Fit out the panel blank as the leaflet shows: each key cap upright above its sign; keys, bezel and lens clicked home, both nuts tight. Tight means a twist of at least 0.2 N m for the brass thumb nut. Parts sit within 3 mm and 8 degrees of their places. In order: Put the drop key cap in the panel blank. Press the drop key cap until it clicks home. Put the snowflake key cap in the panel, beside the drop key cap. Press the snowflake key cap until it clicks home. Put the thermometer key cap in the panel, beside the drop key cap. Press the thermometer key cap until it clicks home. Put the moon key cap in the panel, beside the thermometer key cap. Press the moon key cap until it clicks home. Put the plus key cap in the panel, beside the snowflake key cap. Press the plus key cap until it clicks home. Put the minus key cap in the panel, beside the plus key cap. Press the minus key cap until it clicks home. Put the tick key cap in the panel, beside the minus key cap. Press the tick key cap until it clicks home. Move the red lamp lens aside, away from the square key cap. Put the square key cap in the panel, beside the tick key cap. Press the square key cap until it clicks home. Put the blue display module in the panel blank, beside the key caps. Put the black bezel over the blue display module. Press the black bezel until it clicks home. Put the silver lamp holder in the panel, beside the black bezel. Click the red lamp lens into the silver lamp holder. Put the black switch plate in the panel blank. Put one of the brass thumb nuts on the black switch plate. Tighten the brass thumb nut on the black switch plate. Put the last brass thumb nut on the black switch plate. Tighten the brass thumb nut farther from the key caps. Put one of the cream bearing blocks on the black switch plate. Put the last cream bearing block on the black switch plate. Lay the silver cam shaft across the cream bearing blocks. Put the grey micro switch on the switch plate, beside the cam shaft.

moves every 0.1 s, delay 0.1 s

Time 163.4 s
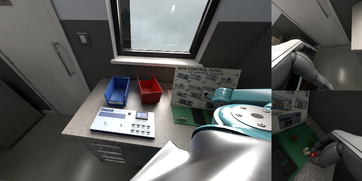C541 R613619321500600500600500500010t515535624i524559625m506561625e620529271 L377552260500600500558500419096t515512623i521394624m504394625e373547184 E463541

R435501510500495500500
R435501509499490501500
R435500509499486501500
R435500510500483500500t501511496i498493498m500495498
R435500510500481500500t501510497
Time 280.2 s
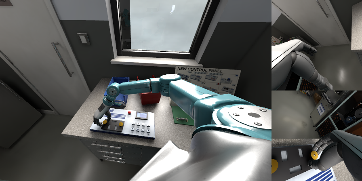C541 R452627325500600501428501431027t515525625i524567625m506568625e534567334 L377553260500600500558500419096t515512623i521394624m504394625e373548184 E463541

R499500499500440500500
R500500499500439499500e436488478
R500500499500439499500
R500499500501447499500
R500499500501469499500
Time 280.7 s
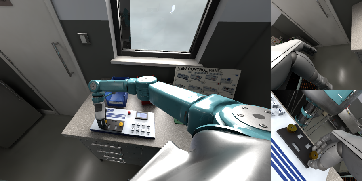C541 R452627324499600499518499402027t515526625i524567625m506568625e508564326 L377553260500600500558500419096t515512623i521394624m504394625e373547184 E463541

hold
hold
hold
R500500500501489500500t500502500m500499500
R500500500501480500500t500506500i500496500m500495500
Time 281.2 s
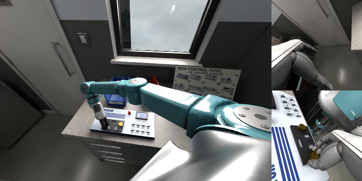C541 R452627324500600500545500411027t515526625i524567625m506568625e499562320 L377553260500600500558500419096t515512623i521394624m504394625e373547184 E463541

R500500499500481500500
Ri500496500m500495500
R500500501500513500500t500503499i500499500m500499499e507498507
R500500501501534500500t501508497i499498499m500498498
R501501501500549500500t501512496i499495498m500496497
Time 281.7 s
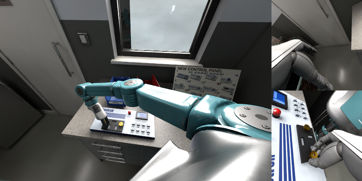C541 R452627325500600500550500414019t515530625i524565626m506564625e501562322 L377553260500600500558500419096t515512623i521394624m504394625e373548184 E463541

R501501500499557500500m500494498
R501500500499560500500t502511497e562510529
R501499500500561500500i499495499
R501499500499559500500e560502518
R501500500499556501500
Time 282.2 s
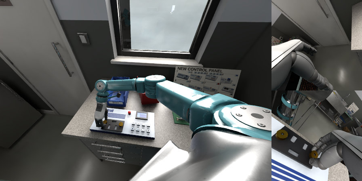C541 R452627325501600502452502412017t515532624i524564625m507563625e531566334 L377553260500600500558500419096t515512623i521394624m504394625e373548184 E463541

R500500499499552501500
R500500499499547501500e532500503
R500499498499544501500e526515496
R499500498500544501500e520534487
R499500498500547501500e512546478
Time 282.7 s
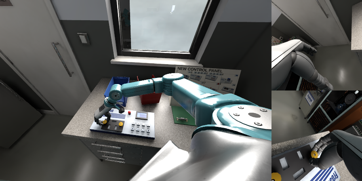C541 R452627324501600500402501482017t514531624i524564625m507562625e547571333 L377553260500600500558500419096t515512623i521394624m504394625e373548184 E463541

R499500499500551501500e501544475
R499500499500556500500
R499500499501559500500
R498500500501561500500e461526476
R498499500501548501500t504512497e464515482
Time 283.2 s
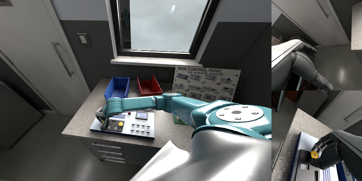C541 R452627324501600499423501564017t514531624i524563625m507562625e543587324 L377553260500600500558500419096t515512623i521394624m504394625e373548184 E463541

R499499500501524500500
hold
R499499500500501499500
R498499500
R498499500500500500500
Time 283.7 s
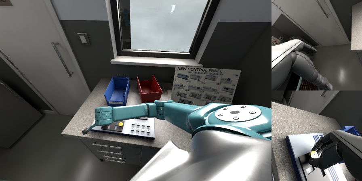C541 R453627324500600500458500591017t515531624i523563625m506562625e533591319 L377553260500600500558500419096t515512623i521394624m504394625e373548184 E463541

R500500500
hold
hold
hold
R500500500500500500500
hold
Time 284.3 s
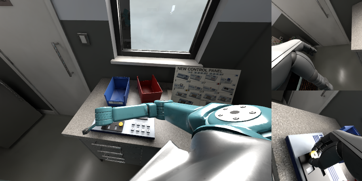C541 R453627324500600500458500591017t515531624i524563625m506562625e534591319 L377553260500600500558500419096t515512623i521394624m504394625e373548184 E463541

hold
hold
R499500500500502500500t502512497m499497499
R498500500500514499500t501506498i500498499m500499499
R498499501500521499500t500499500i500501500m501500500
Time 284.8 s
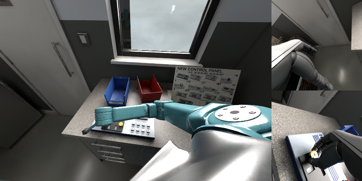C541 R453627324500600500465500594017t515531624i524564625m506562625e532592318 L377553260500600500558500419096t515512623i521394624m504394625e373548184 E463541

R498499501500501500500m501501500
R498500501500472500500t501499500i500502500m500502500
R500501500500452500500t502499500i500503500m500503500e536482524
R501500500500444500500t501499500i500503500m500503500
R501500500500440500500t500499500i500501500m500502500
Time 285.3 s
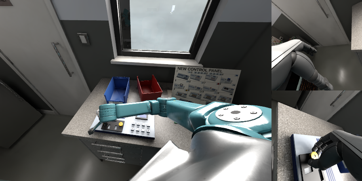C541 R452627324501600500425500566024t516527625i524567625m507565625e542587324 L377553260500600500558500419096t515512623i521394624m504394625e373548184 E463541

R500500500499440500500
R500500500499446500500e510462522
R500499500499452501500t500499500m500501500e497455523
R501499502499456500500i500501500e488460518
R500500503499458500500
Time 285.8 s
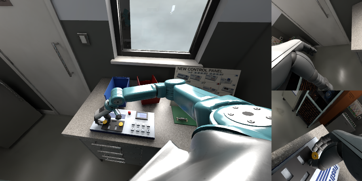C541 R452627324501600501403501477025t516526625i524567625m507567625e546568335 L377553260500600500558500419096t515512623i521394624m504394625e373548184 E463541

R499499502499458501500m500501501
R500500500499455500500
R499500500500448500500
R499500499500442500500
R499500499500440500500e438491483
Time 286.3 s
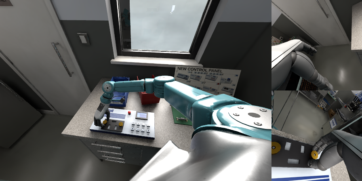C541 R452627325500600500448500415027t516526625i524568625m507568626e533567334 L377553260500600500558500419096t515512623i521394624m504394625e373548184 E463541

R499500499500440500500
R500499500501439499500
R501499500501450499500
R500499500501474499500
hold
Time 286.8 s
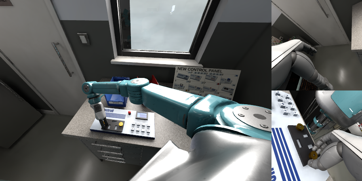C541 R452627324499600499543499410027t516526625i524568625m507568626e501563321 L377553260500600500558500419096t515512623i521394624m504394625e373548184 E463541

hold
hold
R500500500501489500500t500503500m500497500
R500500500501480500500t500506500i500497501m500494500
R500500500500481500500
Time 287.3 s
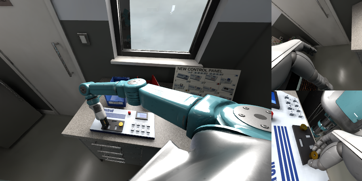C541 R452627324499600500556500417023t516528625i524567625m507565626e498562319 L377553260500600500558500419096t515512623i521394624m504394625e373548184 E463541

Ri500496501
R500500501500513499500i500499499m500498499
R500501501501534499500t500506498i500498499m499496498e524503520
R500501501501549500500t500507498i499497499
R501500501500557501500
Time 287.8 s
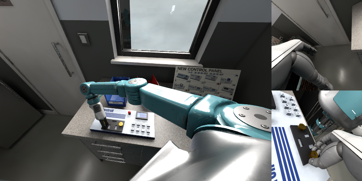C541 R452627325500600501535501406018t515531624i524565625m506563625e501562321 L377553260500600500558500419096t515512623i521394624m504394625e373547184 E463541

R501500500499560501500t502508498i499496499m500495498e563511529
R501500500499560501500t502510497i499495498
R501500500499559501500t502511497i500494498m500494498
R501499500499557501500e553500512
R500499499499552501500t502512497m500494498
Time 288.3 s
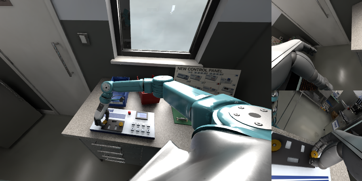C541 R452627325501600501427502431016t515532624i524564625m506562625e536567335 L377553260500600500558500419096t515512623i521394624m504394625e373548184 E463541

R500499498499547501500e532502502
R500500498499545501500t503511497e526521493
R499500498499547501500m500495498e520538484
R499499498500549501500t503509497i499496499e511544478
R499500499501553501500t503508498m500496499
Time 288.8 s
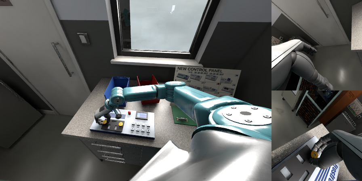C541 R452627324501600500401501511016t514531624i524564625m507562625e548578330 L377553260500600500558500419096t515512623i521394624m504394625e373548184 E463541

R499500499501558501500i499497500
R499499499500560501500t503509498
R498499499500560500500
R498499499501543500500t503508498m500498499
R499499499501520500500t503507498i499499499
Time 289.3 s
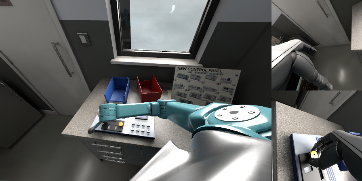C541 R453627324500600499454501589017t514530625i524563626m507561625e535593318 L377553260500600500558500419096t515512623i521394624m504394625e373548184 E463541

Rt503506498m500499499
Rt503505499i500500499
Rt503507498i500498499
R498499500501504500500t502506499i500499500
R498500500500516500500t500501500m500499500
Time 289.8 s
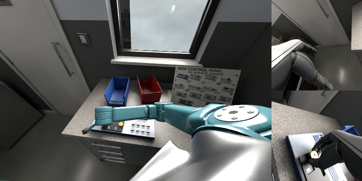C541 R453627324500600500459500591018t515530624i524564625m507562625e534593317 L377553260500600500558500419096t515512623i521394624m504394625e373548184 E463541

R498500500500519500500t500499500i500501500m500501500
R498500500500495499500t500499500i500502500m500502500e502496504
R499500500500467499500t501499500i500503500m500503500
R501500500500449500500t501498500i500504500m500503500
R501500500500442500500i500502500
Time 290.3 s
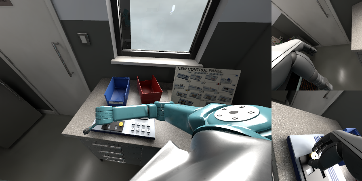C541 R452627324500600500437500578023t514527625i523566625m507564625e539591320 L377553260500600500558500419096t515512623i521394624m504394625e373548184 E463541

R500500500500440500500e532470526
R500500500499441500500t501499500m500503500
R500499501499446501500e509467521
R500499501499451501500m500502500
R500499501499453501500
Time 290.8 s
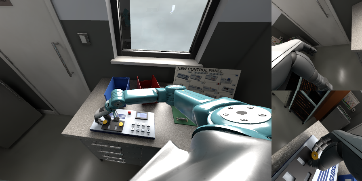C541 R452627324501600501401501488027t515526625i523567625m507568625e547575331 L377553260500600500558500419096t515512623i521394624m504394625e373548184 E463541

R499499500499453500500
R499499501500451500500
R499500500500446500500
R499500500499442500500
R499500499499440500500
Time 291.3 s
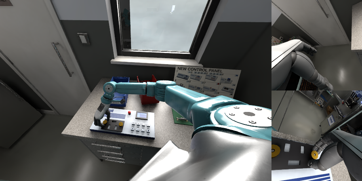C541 R452627325500600500451500413027t515526625i523567625m507568625e529572331 L377553260500600500558500419096t515512623i521394624m504394625e373548184 E463541

R499499499500445500500e442484484
R500499499500466500500
hold
R501501500501498499500
hold
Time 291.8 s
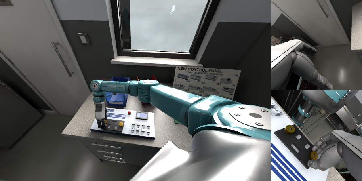C541 R452627324499600499501499400027t515526625i523567625m507568625e513568327 L377553260500600500558500419096t515512623i521394624m504394625e373548184 E463541

Rt500502500i500501501m500499500
R500500500501489500500t500506500i500496501m500495500
R500500500501472500500i500496500
R500500500500468500500t500502500m500498500
R499500499500476500500t500504499m500499499
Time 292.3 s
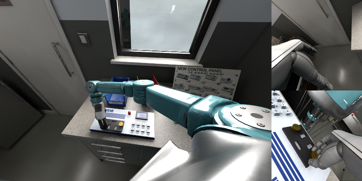C541 R452627324499600500531500405020t515529625i524565626m507564626e505565323 L377553260500600500558500419096t515512623i521394624m504394625e373548184 E463541

R500500500500497500500t501509497i500497499m500497498
R500500501500522499500t501513496i499495498m499495498e519503511
R501500501500540499500
R501500500500551500500t502512497i499493499m500495499
R501500500500556500500i499493499e560512522
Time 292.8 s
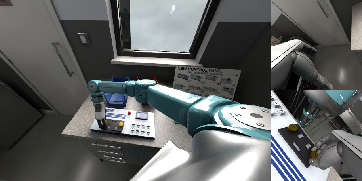C541 R452627325500600501500501400016t514532624i523564625m506563624e510567326 L377553260500600500558500419096t515512623i521394624m504394625e373548184 E463541

R501499500500556500500
R501499499499542501500i499493498
R500499499499521501500t503510497i499494498
R500500499499506501500t503509497i499495498m499497498
Rt503508498
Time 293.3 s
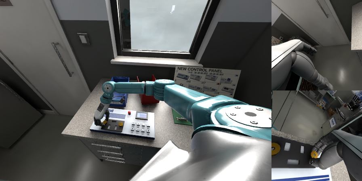C541 R452627325500600501437501423016t514531624i524563625m507562625e534571332 L377553260500600500558500419096t515512623i521394624m504394625e373548183 E463541

R500499499i499496499m500498499
Rt503511497i499495499m500497499
Rt503512497
Rt504522492i499489496m500491496
R500500499500501500500t506533485i498483493m499486493
R500500499500502500500
R500499499500502500500t506534485i497483494m499486494
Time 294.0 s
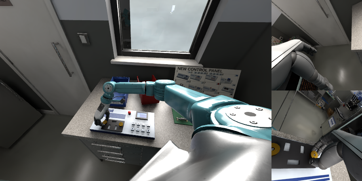C541 R452627325500600500436500423014t514532624i524563625m506561624e534571332 L377553260500600500558500419096t515512623i521394624m504394625e373548183 E463541

R500499499500511500500
R500499499500525500500
R500500499500537500500t507534484
R500500499500544500500e528506500
R500499499499536501500e521512495
